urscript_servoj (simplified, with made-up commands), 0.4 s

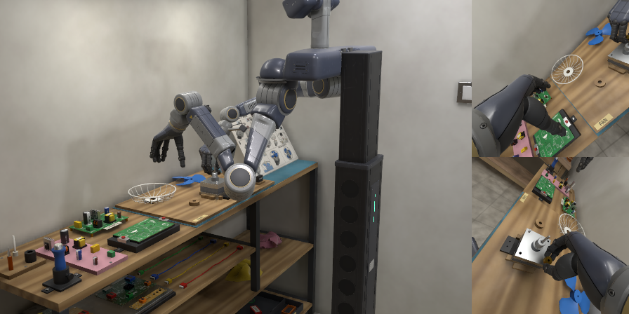R joints 27 79 -105 85 97 -40 -28, 469 14 919, 0 0 -100, 19 98 0, 12, tips 15 34 124, 24 61 125, 6 61 125, -10 43 56, -22 42 51. L joints 82 45 -56 118 56 -96 -4, 410 335 1041, 0 0 -100, -98 21 0, 96, tips 15 9 124, 21 -102 125, 4 -102 125, -12 -103 122, -27 -100 105. Torso joints 636. Base. Camera -680 1646 1476, 52 -82 -24, -85 -53 -2
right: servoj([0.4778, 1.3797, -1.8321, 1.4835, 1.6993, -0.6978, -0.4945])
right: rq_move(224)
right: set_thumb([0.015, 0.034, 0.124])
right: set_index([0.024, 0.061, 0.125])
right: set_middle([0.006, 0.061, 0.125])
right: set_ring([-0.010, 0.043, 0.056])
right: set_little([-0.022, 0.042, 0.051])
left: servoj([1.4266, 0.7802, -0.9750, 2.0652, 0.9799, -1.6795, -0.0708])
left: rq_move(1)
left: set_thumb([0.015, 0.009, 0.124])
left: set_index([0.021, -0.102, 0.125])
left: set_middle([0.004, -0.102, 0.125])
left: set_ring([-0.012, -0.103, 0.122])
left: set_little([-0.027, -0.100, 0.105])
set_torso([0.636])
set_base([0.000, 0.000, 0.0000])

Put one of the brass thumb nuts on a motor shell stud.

right: servoj([0.4773, 1.4114, -1.8835, 1.5188, 1.6352, -0.6276, -0.3407])
right: rq_move(255)
right: set_thumb([0.015, 0.043, 0.121])
right: set_index([0.023, 0.056, 0.124])
right: set_middle([0.006, 0.055, 0.123])
right: set_ring([-0.010, 0.044, 0.055])
right: set_little([-0.021, 0.042, 0.051])
left: servoj([1.4273, 0.7787, -0.9762, 2.0656, 0.9783, -1.6788, -0.0716])
left: rq_move(2)
left: set_thumb([0.015, 0.008, 0.124])
left: set_index([0.021, -0.103, 0.125])
left: set_little([-0.028, -0.102, 0.104])
